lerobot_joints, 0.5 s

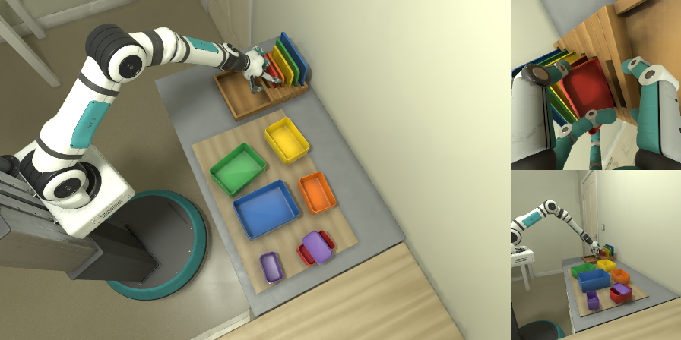R joints -1 50 86 -82 9 -7, 836 -28 102, 67 -14 -72, 10 99 -10, 125, tips 0 -71 147, 68 -22 147, 42 58 147, -41 54 146, 17 6 113. Torso joints 733. Base. Camera 227 -546 1104, 26 23 -94, 71 -71 2
{"j1.pos": -0.6, "j2.pos": 49.6, "j3.pos": 86.2, "j4.pos": -82.0, "j5.pos": 8.6, "j6.pos": -7.5, "grip.pos": 79, "thumb_x.pos": 0.0, "thumb_y.pos": -71.5, "thumb_z.pos": 146.8, "index_x.pos": 68.0, "index_y.pos": -22.3, "index_z.pos": 146.6, "middle_x.pos": 42.1, "middle_y.pos": 58.0, "middle_z.pos": 147.1, "ring_x.pos": -40.5, "ring_y.pos": 54.3, "ring_z.pos": 146.3, "little_x.pos": 17.4, "little_y.pos": 5.6, "little_z.pos": 113.1, "t1.pos": 732.7, "forward.pos": 0.0, "left.pos": 0.0, "turn_left.pos": 0.0}

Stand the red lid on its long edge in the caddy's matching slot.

{"j1.pos": -0.5, "j2.pos": 50.4, "j3.pos": 86.0, "j4.pos": -86.5, "j5.pos": 8.4, "j6.pos": -3.1, "grip.pos": 69, "thumb_x.pos": 0.0, "thumb_y.pos": -62.7, "thumb_z.pos": 147.7, "index_x.pos": 67.3, "index_y.pos": -22.0, "index_z.pos": 147.2, "middle_x.pos": 41.9, "middle_y.pos": 57.8, "middle_z.pos": 147.1, "ring_x.pos": -33.9, "ring_y.pos": 39.1, "ring_z.pos": 146.1, "little_x.pos": 17.6, "little_y.pos": 5.7, "little_z.pos": 113.6, "t1.pos": 732.7, "forward.pos": 0.1, "left.pos": -0.1, "turn_left.pos": 0.0}
